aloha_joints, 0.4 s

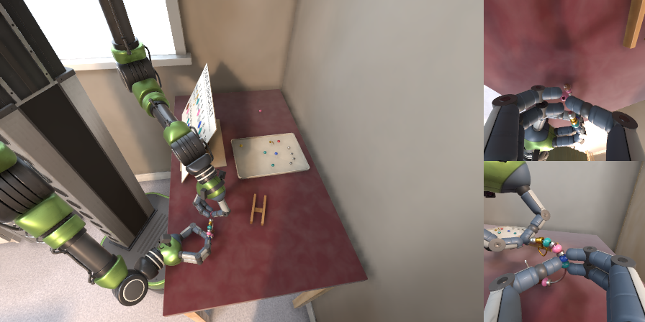R joints 15 0 44 85 -87 -53, 465 -97 64, 80 60 1, 59 -79 16, 5, tips 0 -12 129, 12 11 130, -12 10 131. L joints -33 -8 93 -12 -38 -142, 439 -29 70, 8 -29 -96, 99 -12 12, 2, tips 0 10 129, 12 -12 131, -12 -7 130. Torso joints 755. Base. Camera 625 -303 732, -20 61 -77, 94 35 2
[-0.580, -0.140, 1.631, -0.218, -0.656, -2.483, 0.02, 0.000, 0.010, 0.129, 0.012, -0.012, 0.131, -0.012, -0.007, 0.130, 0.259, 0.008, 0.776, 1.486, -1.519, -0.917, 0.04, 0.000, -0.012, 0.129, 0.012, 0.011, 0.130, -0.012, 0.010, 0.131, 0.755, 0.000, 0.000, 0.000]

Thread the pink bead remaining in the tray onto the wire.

[-0.599, -0.117, 1.547, -0.260, -0.601, -2.428, 0.00, 0.000, 0.008, 0.128, 0.012, -0.006, 0.127, -0.012, -0.007, 0.130, 0.259, 0.008, 0.777, 1.486, -1.519, -0.916, 0.00, 0.000, -0.008, 0.127, 0.012, 0.005, 0.127, -0.012, 0.007, 0.129, 0.755, 0.000, 0.000, 0.000]
